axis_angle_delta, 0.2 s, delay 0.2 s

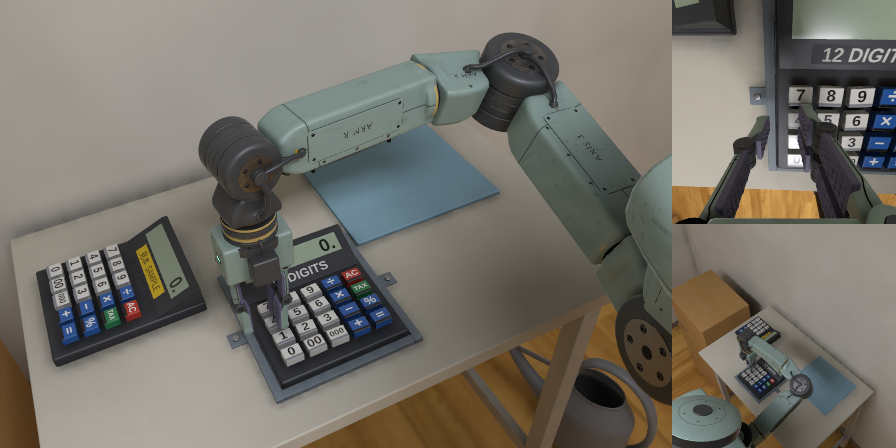R 531 368 877, 0 3 -100, 6 -100 -3, 30. Base. Camera -9 459 1510, 70 -26 -67, -38 -92 -4

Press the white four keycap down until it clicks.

position: -0.1 0.4 -1.4; rotation: 0.96 0.28 0.04 0.9
base: 0.0 0.0 0.0
